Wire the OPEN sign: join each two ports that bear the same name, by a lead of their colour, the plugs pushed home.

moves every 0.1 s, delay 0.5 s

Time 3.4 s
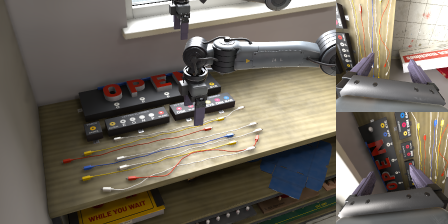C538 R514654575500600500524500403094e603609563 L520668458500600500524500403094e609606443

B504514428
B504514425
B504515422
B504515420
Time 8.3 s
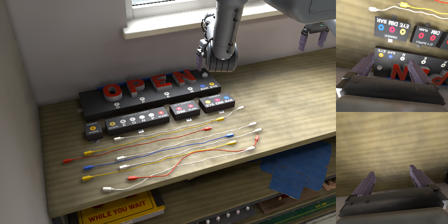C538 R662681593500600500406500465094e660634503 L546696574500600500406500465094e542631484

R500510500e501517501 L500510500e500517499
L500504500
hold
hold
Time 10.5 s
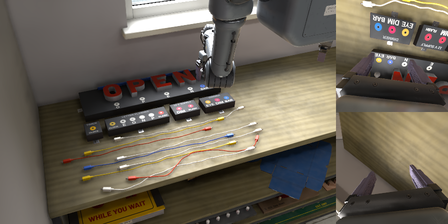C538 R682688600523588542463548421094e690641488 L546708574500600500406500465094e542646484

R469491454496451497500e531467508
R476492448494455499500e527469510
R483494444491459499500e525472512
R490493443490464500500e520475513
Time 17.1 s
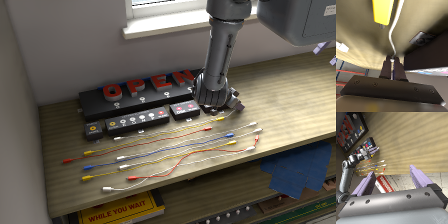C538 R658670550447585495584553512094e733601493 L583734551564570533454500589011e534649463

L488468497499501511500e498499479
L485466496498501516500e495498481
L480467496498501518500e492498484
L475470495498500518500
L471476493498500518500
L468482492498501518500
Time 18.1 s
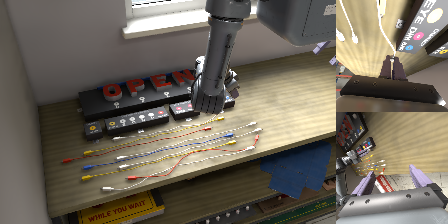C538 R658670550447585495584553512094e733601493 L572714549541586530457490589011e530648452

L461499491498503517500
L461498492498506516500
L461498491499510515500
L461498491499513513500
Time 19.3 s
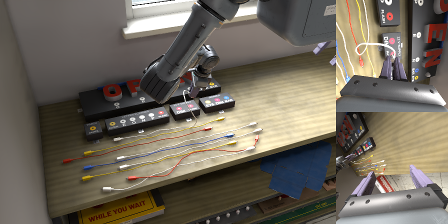C538 R658670550447585495584553512094e733601493 L523706537476594525496474596011e493633452

L461500490498513512500
L462504490499514513500
L463509490499514513500
L464515490498513513500
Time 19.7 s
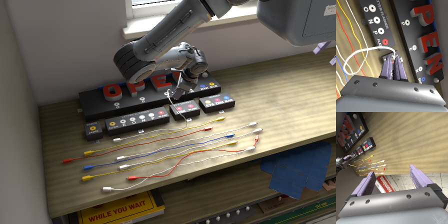C538 R658670550447585495584553512094e733601493 L506705533464589529521478595011e476618455

L470523492499513512500
L478527495499512511500
L487524497499507508500
L493518498500503503500
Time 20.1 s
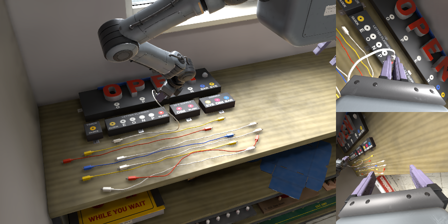C538 R658670550447585495584553512094e733601493 L488706529454582535544486589011e466604458

L497510498
L500504499
hold
hold
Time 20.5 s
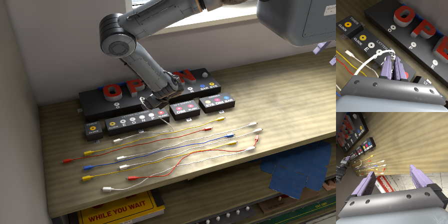C538 R658670549447585495584553512094e733601493 L475715526447573543562498579011e466604463

hold
hold
hold
hold
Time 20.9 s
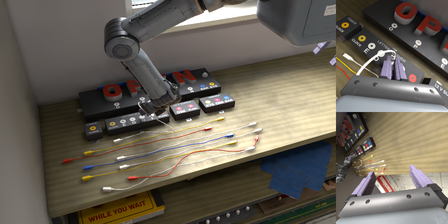C538 R658670549447585495584553512094e733601493 L473720525447572545564500577011e468607464

hold
hold
hold
hold
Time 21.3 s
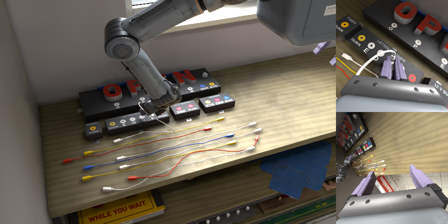C538 R658670550447585495584553512094e733601493 L473720525447572544564500577011e468607464

hold
hold
hold
L499503500500500501500
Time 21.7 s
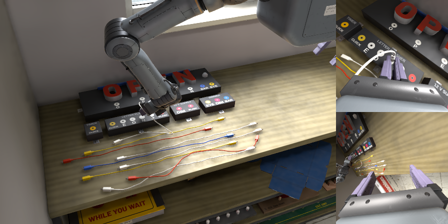C538 R658670550447585495584553512094e733601493 L473720525447572544564500577011e468607464

L499506499
L500506499
L500505499
L502506499499500500500
L504508498498501499500
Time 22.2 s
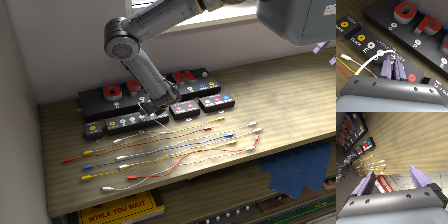C538 R658670550447585495584553512094e733601493 L473720525447572544564500577011e468607464

L506511496497501499500
L507514495497502498500
L509516494497502497500
L510516494496502497500
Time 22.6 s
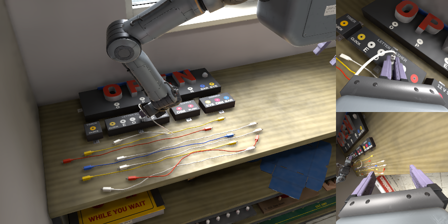C538 R658670550447585495584553512094e733601493 L473722525446571545564500577011e469609465

L510516493
L510515494
L506510496497501497500
L503505497499500498500
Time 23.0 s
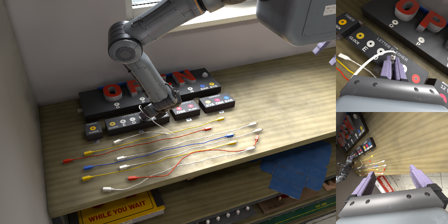C538 R657670550447585495584553512094e733601493 L473724525445571544564502577011e471611466

L503504498
L503504498499500498500
hold
hold
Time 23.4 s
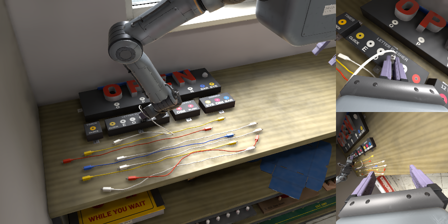C538 R657670550447585495584553512094e733601493 L473724525445571544564502577011e471611466

L501502499500500499500
L500500499500500499510
L500500500500499500506
hold
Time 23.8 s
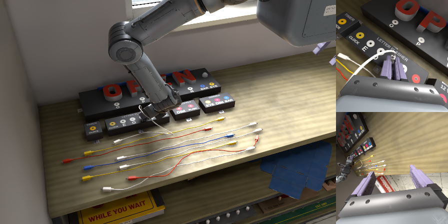C538 R657670550447585495584553512094e733601493 L473724525446571545564501577011e471611466

hold
L501498499500500499506
L508489493
L514480488499500499500
L513478488495500495500
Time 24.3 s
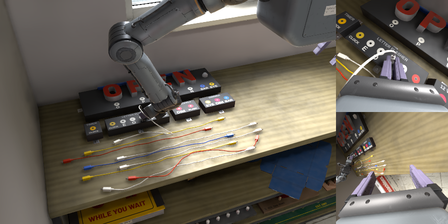C538 R658670550447585495584553512094e733601493 L473724525445571544563500577011e471611466

L510479492491500489500
L506479496490500487500
L505480496489501486500
L505481496488501485500
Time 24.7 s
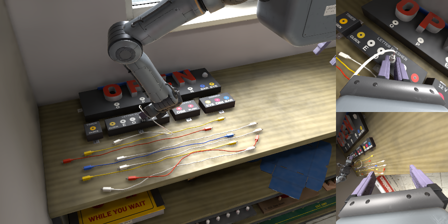C538 R658670550447585495584553512094e733601493 L474722524446571544563500577017e470610465

L502480497488500485500
L499480497487499486500
L498481495487499486500
L493482493489496489500
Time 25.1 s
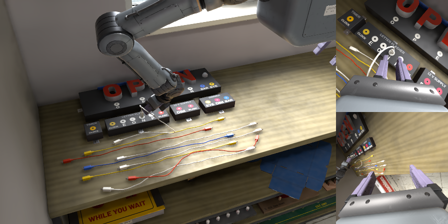C538 R658670550447585495584553512094e733601493 L479713520456582536563500577025e464599457

L488485491492492495500
L485490491496488502500
L483494491499485506500
L482498491500484508500
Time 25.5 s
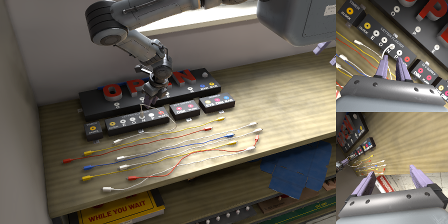C538 R658670550447585495584553512094e733601493 L480704519475595521564500577025e461590454

L481501490500484510500
L482503491500484510500
L483505491500484509500e501506510
L484508490501484509500
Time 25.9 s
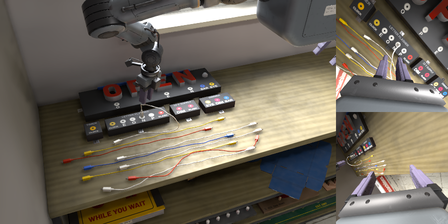C538 R658670550447585495584553512094e733601493 L476697515481598508555504583025e460587454

L485509491501484510500
L487512490500484509500
L488514492500484509500
L489516492500483510500
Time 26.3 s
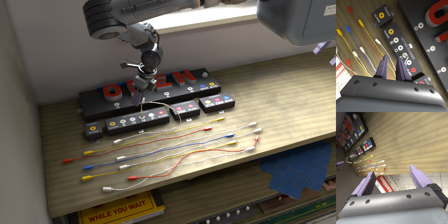C538 R658670550447585495584553512094e733601493 L468697511467594502532509594025e460588456

L491517492500483510500
L492517493500484509500
L493518493500484509500
L494518494501484509500
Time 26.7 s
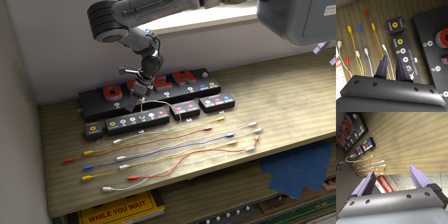C538 R658670550447585495584553512094e733601493 L461701507455589493507511599025e461593460

L495519494501484509500
L495519493500484510500
L496519494500484509500
L496519495500488507500
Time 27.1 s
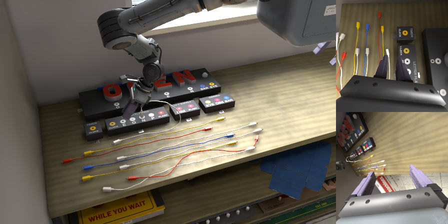C538 R658670550447585495584553512094e733601493 L457709503446582481480510598025e466602468

L496517495500492505500
L497511496
hold
L500500500500500500500
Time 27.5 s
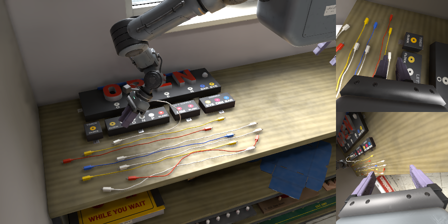C538 R658670549447585495584553512094e733601493 L454717501441574467456504589025e473613476

hold
L500501500500500500493
L495505497501501500500
L489511493501502500500
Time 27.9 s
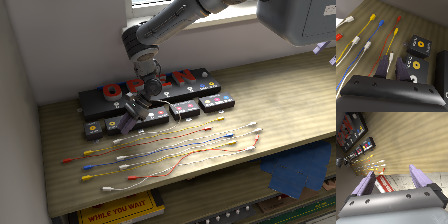C538 R658670550447585495584553512094e733601493 L453724499441569459444501583025e479619481

L488515491500503500500
L490517493500503500500
L494516497
L497512499
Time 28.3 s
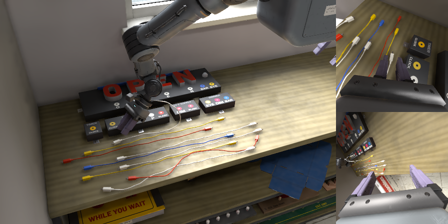C538 R658670550447585495584553512094e733601493 L453724499441569459444500583025e480619481

L500507500
hold
L500500500
L499499500500500500482
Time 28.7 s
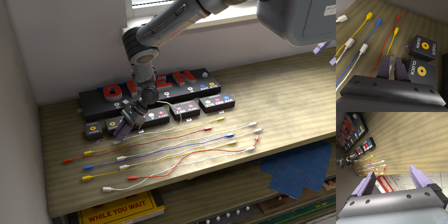C538 R658670549447585495584553512094e733601493 L448730495439569461446500584018e480620480

hold
L500500500
hold
hold
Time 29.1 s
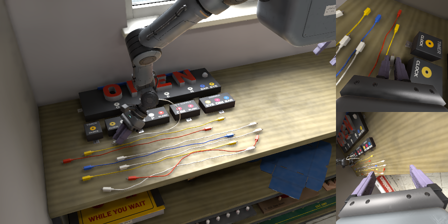C538 R658670550447585495584553512094e733601493 L448734495439569462447500585018e481621481

hold
hold
hold
hold
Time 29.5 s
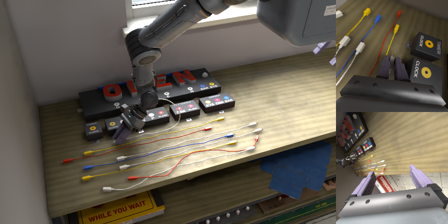C538 R658670550447585495584553512094e733601493 L447734495439569462447500585013e481621481

hold
L505487501501500499500
L510473501502500497500
L511462502505499493500
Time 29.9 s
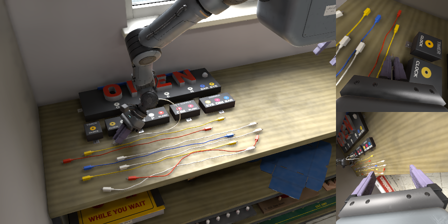C538 R658670550447585495584553512094e733601493 L447734495439569462447500585011e481621481

L514455503508499490500e469464473
L519451505509499488500
L526453507509498487500
L535460512510498486500
L542468517510499486500
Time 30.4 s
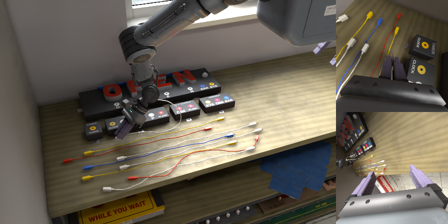C538 R658670550447585495584553512094e733601493 L450728495440571463447500585011e477618477

L548479521510499486500
L553487524510498485500
L555492525511498485500
L554493526511499485500
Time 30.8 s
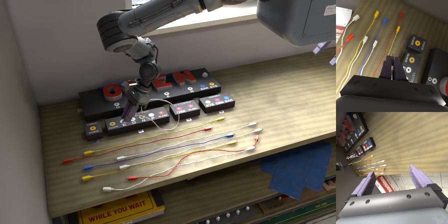C538 R658670550447585495584553512094e733601493 L460706498457586474445497584011e466602465

L551494530511499485500
L548495537511499485500e502505507
L541497544511499485500e503506511
L533498549511499485500
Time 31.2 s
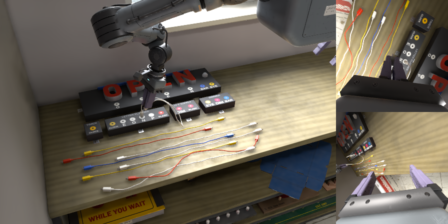C538 R658670550447585495584553512094e733601493 L482697508477596488443496582011e463597461

L525499553511499485500
L520500556510499485500
L517500557510498486500
L517501557511498486500
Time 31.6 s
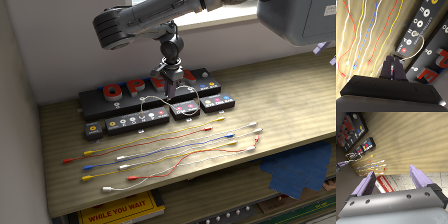C538 R658670550447585495584553512094e733601493 L504695522498600504441496580011e464599462

L516506555511499486500
L515513553510499486500
L514524546510498486500
L511536537510498487500
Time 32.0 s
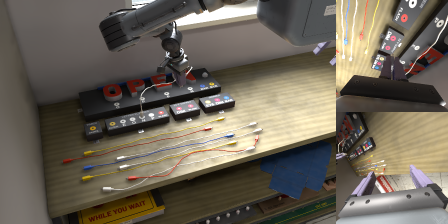C538 R658670550447585495584553512094e733601493 L515695545520596519438497579011e467604469

L507542524509499488500
L504541514508499490500
L501533508505499494500
L501524503
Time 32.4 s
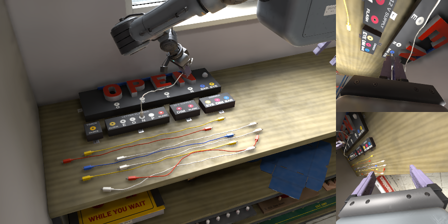C538 R658670550447585495584553512094e733601493 L522698569540585534437499577011e473611478

L500512502
hold
hold
L499501499
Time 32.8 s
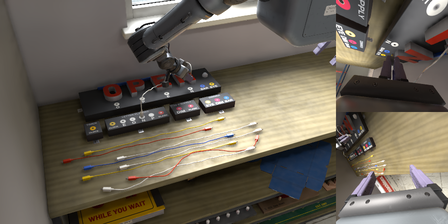C538 R658670550447585495584553512094e733601493 L525715579553572544435500576011e484622485

hold
L499503499
L499506499
L499506499
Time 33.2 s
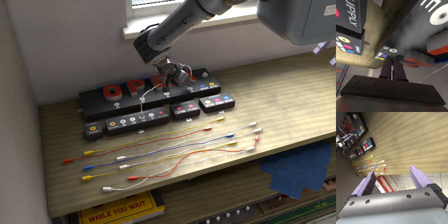C538 R658670550447585495584553512094e733601493 L525720580553572545435500576011e488624488

L500505499
L500507498499500500500
L500510496498500501500
L499514493497500502500
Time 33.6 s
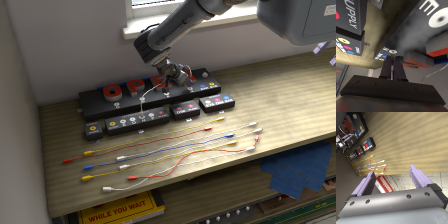C538 R658670550447585495584553512094e733601493 L525721580553572545435500576011e488624488

L498518490496500502500
L498518489495500502500
L498518488
L498519488
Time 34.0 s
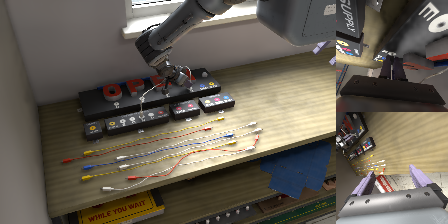C538 R658670550447585495584553512094e733601493 L525722580554572545435501576011e489625489

L498518488
L498512492496499503500
L499506495498499503500
L499505496
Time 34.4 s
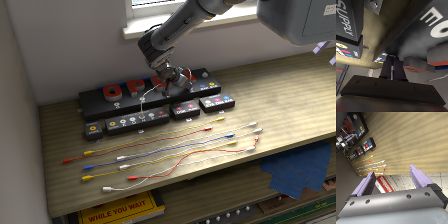C538 R658670550447585495584553512094e733601493 L525724580554571545435501576011e491626490

hold
hold
L499503497499500501500
L499501499500500501510
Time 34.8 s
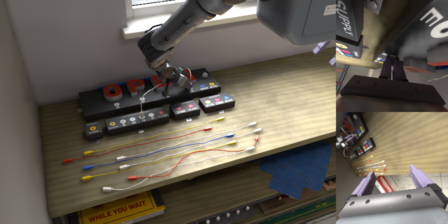C538 R658670550447585495584553512094e733601493 L525724580554571545435501576011e491626490

L499500499500500501506
hold
hold
hold
hold
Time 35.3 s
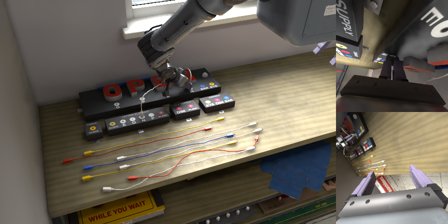C538 R658670550447585495584553512094e733601493 L525724580553571546435500576011e491626490

L499498499499500500508
L492489494
L485478488500500501500e476486482
L482465485497502506500e469478480
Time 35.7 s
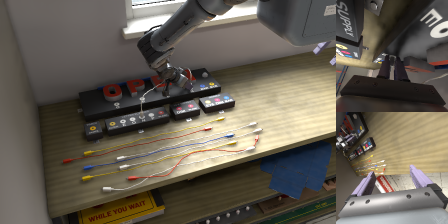C538 R658670550447585495584553512094e733601493 L525724579553572546435500576017e491626490

L484456486494504510500e469473485
L484454487492505512500
L481458481491506514500
L472471472491506515500
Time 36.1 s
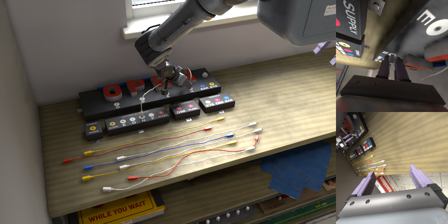C538 R658670550447585495584553512094e733601493 L522721578552572545435500576024e488625488

L464485463491506515500
L461495459490506515500
L460499459490506515500
L459501459490506515500
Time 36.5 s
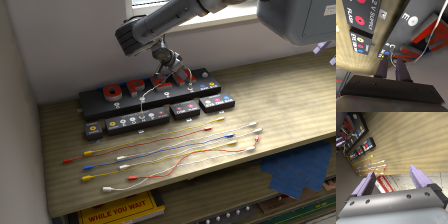C538 R658670550447585495584553512094e733601492 L515702571543583535439498579025e475614481

L458502458490506515500
L459502458491506515500
L460502458491506516500
L460502458490506516500
